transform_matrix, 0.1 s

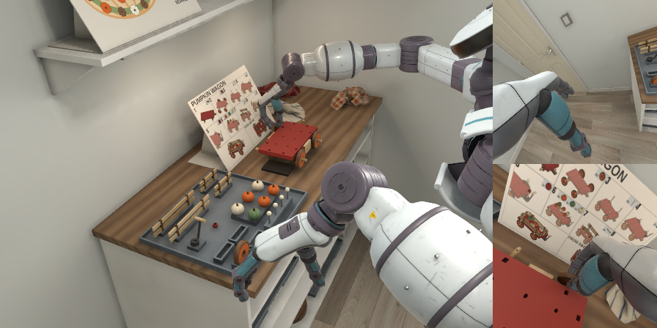R 843 -361 91, -19 -1 -98, 98 1 -19, 10, tips 21 42 154, 34 72 155, 9 73 154. L 378 538 269, 1 0 -100, -83 -56 -1, 119, tips 21 14 152, 30 -130 154, 6 -130 154. Base. Camera 120 1052 897, 44 -72 -53, -87 -49 -6
right matrix: -0.015 0.981 -0.192 0.843 1.000 0.014 -0.005 -0.361 -0.002 -0.192 -0.981 0.091; gripper: 0.010; thumb: 0.021 0.042 0.154; index: 0.034 0.072 0.155; middle: 0.009 0.073 0.154
left matrix: 0.561 -0.828 0.008 0.378 -0.828 -0.561 0.001 0.538 0.003 -0.007 -1.000 0.269; gripper: 0.119; thumb: 0.021 0.014 0.152; index: 0.030 -0.130 0.154; middle: 0.006 -0.130 0.154
base: 0.000 0.000 0.000

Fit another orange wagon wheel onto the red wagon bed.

right matrix: -0.023 0.937 -0.350 0.845 1.000 0.023 -0.005 -0.361 0.004 -0.350 -0.937 0.095; gripper: 0.009; thumb: 0.021 0.043 0.154; index: 0.032 0.072 0.155; middle: 0.009 0.072 0.154
left matrix: 0.561 -0.828 0.007 0.379 -0.828 -0.561 0.000 0.538 0.004 -0.006 -1.000 0.269
